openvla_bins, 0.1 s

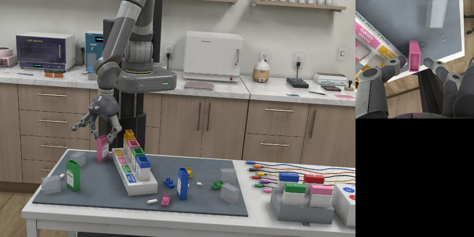R -302 72 1647, -12 94 33, -90 -24 37, 39, tips 0 -32 176, 30 123 159, 0 30 178, -30 123 159. Base. Camera 697, 6 -95 -30

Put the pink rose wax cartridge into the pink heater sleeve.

128 128 128 128 128 128 57 128 131 128 128 128 128 128 125 128 128 128 128 128 128 128
